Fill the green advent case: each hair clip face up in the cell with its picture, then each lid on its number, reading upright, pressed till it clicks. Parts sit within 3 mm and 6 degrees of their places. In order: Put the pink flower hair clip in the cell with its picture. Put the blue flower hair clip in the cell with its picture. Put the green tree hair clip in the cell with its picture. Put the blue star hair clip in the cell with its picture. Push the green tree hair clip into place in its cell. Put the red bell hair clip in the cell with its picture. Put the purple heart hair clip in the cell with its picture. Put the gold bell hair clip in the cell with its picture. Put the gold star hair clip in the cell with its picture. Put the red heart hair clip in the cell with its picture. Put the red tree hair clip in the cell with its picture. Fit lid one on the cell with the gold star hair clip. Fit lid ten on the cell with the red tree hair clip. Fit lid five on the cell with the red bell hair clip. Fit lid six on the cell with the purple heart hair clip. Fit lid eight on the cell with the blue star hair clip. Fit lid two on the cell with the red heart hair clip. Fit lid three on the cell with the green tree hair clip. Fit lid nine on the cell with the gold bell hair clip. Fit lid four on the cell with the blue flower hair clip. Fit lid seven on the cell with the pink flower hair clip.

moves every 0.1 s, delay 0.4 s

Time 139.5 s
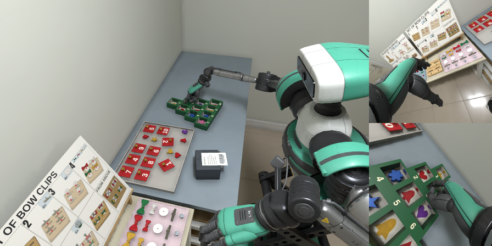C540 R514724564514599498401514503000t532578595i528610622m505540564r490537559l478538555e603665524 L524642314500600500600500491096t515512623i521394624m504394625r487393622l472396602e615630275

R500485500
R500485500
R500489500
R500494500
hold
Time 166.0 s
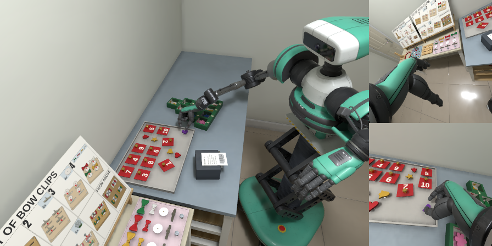C540 R497718499479590462412500548010t515529624i516564625m506544575r490540566l478539560e594683561 L588642350500600500597500525096t515512623i521394624m504394625r487393622l472396602e687629343

R500504500
hold
hold
R500500500
hold
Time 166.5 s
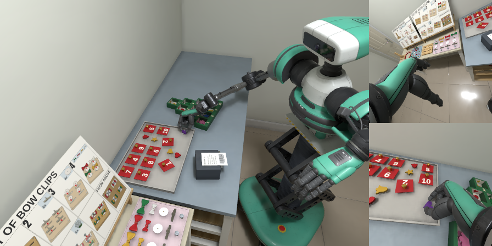C540 R497723499479590462412500548010t515529624i516564625m506544575r490540566l478539560e595685561 L588642350500600500597500525096t515512623i521394624m504394625r487393622l472396602e687629343

hold
Rt500505500i500495500
hold
Ri500495500
Rt500504500i501494500
Rt499502500i500499500
Rt500503499i501495498m500500499l501500499
Rt500505498i501494497m500500497r500500497l501500497
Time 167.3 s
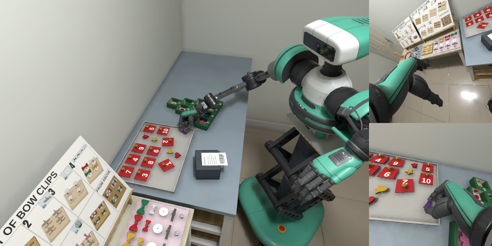C540 R497724498479590462412500548004t516533624i516560626m506544575r490540566l478539560e595685561 L588642350500600500597500525096t515512623i521394624m504394625r487393622l472396602e687629343

hold
Rm500500497r500500497
Rm500500497r500500497l500501498
hold
Rm500500497r499501498l500501498
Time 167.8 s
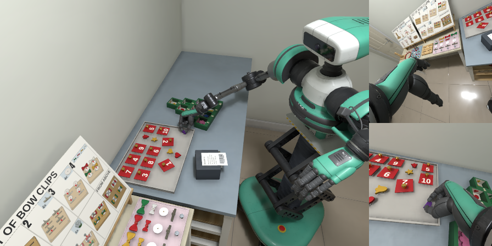C540 R497724499479590462412500548004t516533624i516560625m506544573r491540564l479539558e595685561 L588642350500600500597500525096t515512623i521394624m504394625r487393622l472396602e687629343

hold
Rm500500497r500501498l500501498
R500500500
R500499500
R500497500
R500495500t500504499i501495499l500500501
R500492500i500495499m500500501r499500501
R500487500e497494505
R500482501500499500500
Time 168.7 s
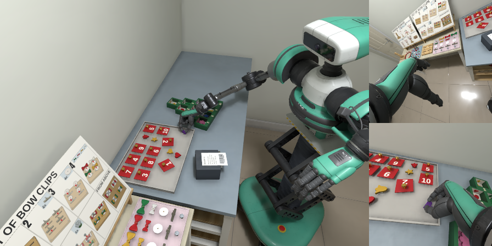C540 R497724499479590462412500548004t516533624i516560625m507544566r490541559l479541553e595685561 L588642350500600500597500525096t515512623i521394624m504394625r487393622l472396602e687629343

R502480508500495500500
R505479518500490500500
R509481530500485500500
R513485538500482500500
R514490540500482500500
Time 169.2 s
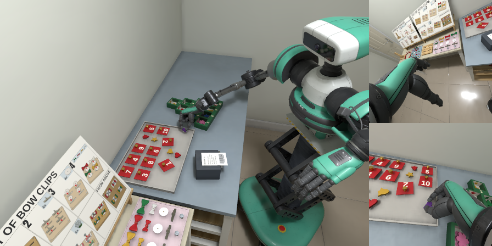C540 R498719499479590462412500547004t515532624i516559626m507544567r490541560l478541554e594683562 L588642350500600500597500525096t515512623i521394624m504394625r487393622l472396602e687630343

R512494537500484500500
R510496534500486500500m500500501e504426522
R509497526500488500500t500505499e491411510
R507497521500489500500i501494498m499500500e482411496
R507498520500491499500t500503499m500500499r500501499e486436490
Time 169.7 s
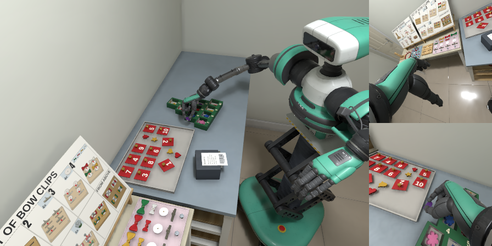C540 R503711513489590458403499523004t515532624i516559626m507544567r490541560l478541554e601663579 L588642350500600500597500525096t515512623i521394624m504394625r487393622l472396602e687630343

R506498522500492500500t499497501i499504501m500500502r500500502l501499502e498469495
R507498524500492500500t500501501i500501502m500499507r500499506l501498505e511498504
R509500526500490500500e518513509
R511501525500488499500t500504500i500496500
R510500526500487500500t500504500i501495499l500500501
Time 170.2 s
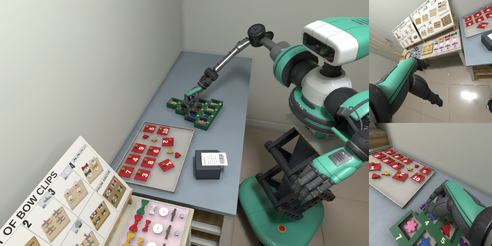C540 R508710527499590457400500502000t515537623i517553624m506544567r490541560l478541554e598625582 L588642350500600500597500525096t515512623i521394624m504394625r487393622l472396602e687630343

R511501529500486500500t499504500
R508501519500490500500t500504500i500498500
Rt500503499i500497499
R501501500t501506498i501493498m500500497r500500498l500501498
Rt500505498i501494498r500500497l501500497
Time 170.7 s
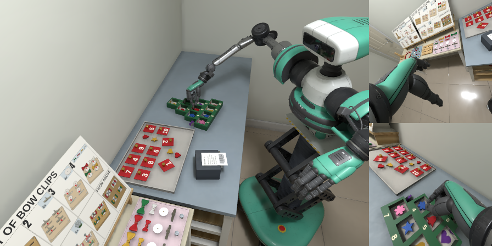C540 R513710540506591458401499484000t515539624i516553625m506543574r490540565l479539559e605627585 L588642350500600500597500525096t515512623i521394624m504394625r487393622l472396602e687630343

R500499500r500500498l501500498
R500495500t500501499i500499499
R500489500t500494500i499506500m500500501r500500502l500500502
R500481500t500490500i498512500m500500503
R500475499t500490500i498512500m500500502r500500502
